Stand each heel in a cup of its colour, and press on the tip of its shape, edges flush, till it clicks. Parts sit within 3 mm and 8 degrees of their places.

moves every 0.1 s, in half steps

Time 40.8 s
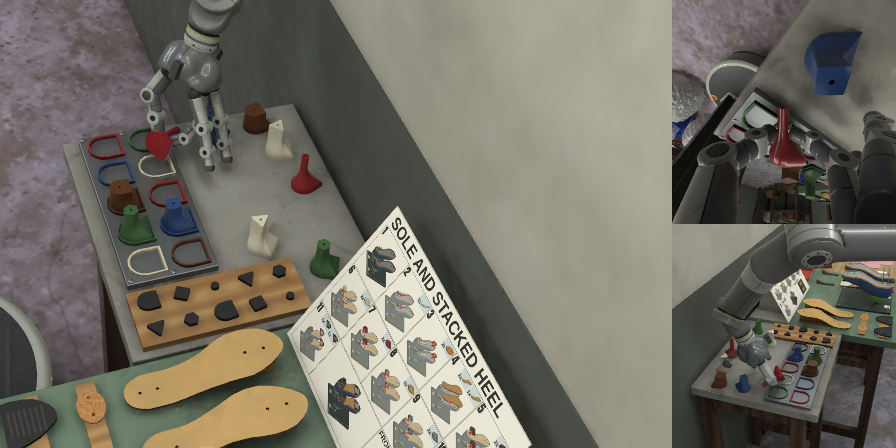C548 R467849605474591469586507450015t500479676i530609670m500517678r470606671e413718632

R507478498512500492500i500497502m500492497r500494503e497460497
R512480496520500488500t500506498i500496503r500496502e502450490
R517482496523500485500i500495503m500491497r500496502e510442478
R523486496525500484500t500506498i500498501m500490497r500495502e522442466
R527490497528500483500t500507498i500501499m500489496r500496502
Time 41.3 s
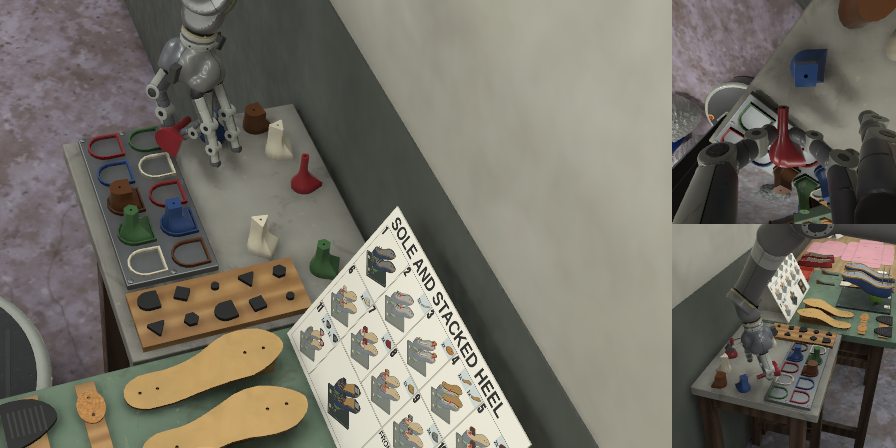C548 R472845605486598489587506451014t500479676i530604672m500516678r470597675e416704627

R529492496528500483500i500499500r500496501
R529494496529500481500i500497501m500489496r500498501
R529496496529502481500i500496502
R530496494528502483500i500495502
R530498494530500484500i500495503
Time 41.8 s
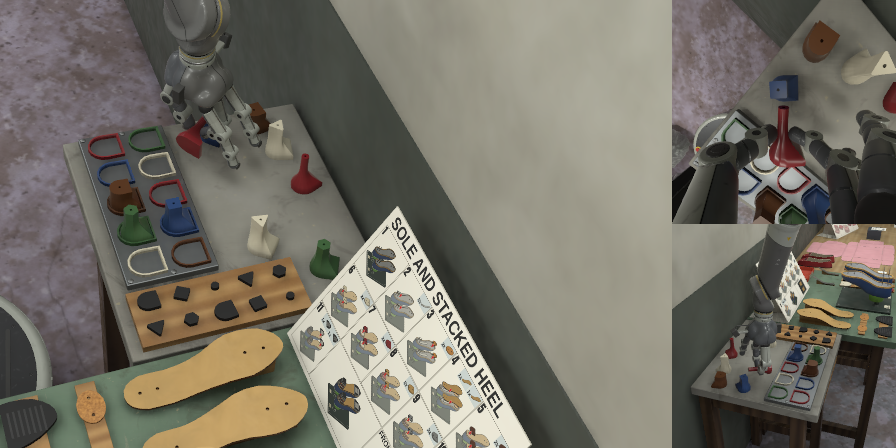C548 R480844605503599515588504453014t500479676i530600674m500516678r470595676e427691608

R529500496531500482500
R527500496529502481500t500508497i500495502e551486374
R523502496530502484500i500498500e544500375
R522504500531500482500e538512378
R519506496531500482500i500499500
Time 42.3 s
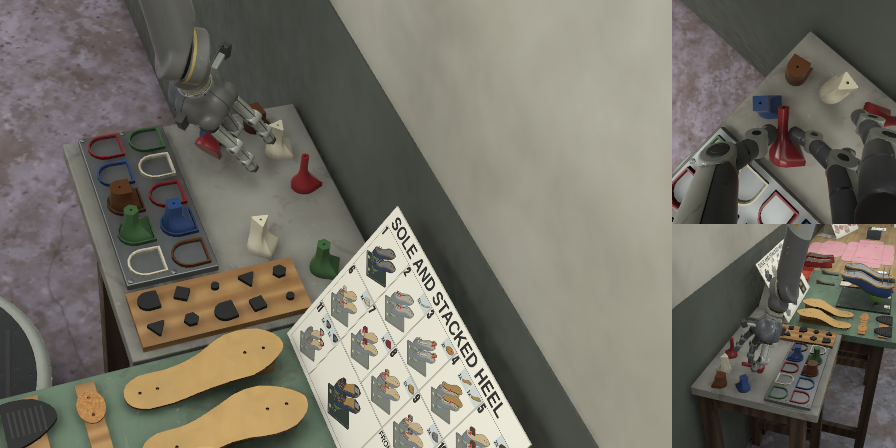C548 R488844605520589541588502453014t500479676i530596676m500516678r470595676e440689576

R517508496531500482500
R513510499531500482500
R509508499530500484500
R507508498527502485500
R504510500525502486500
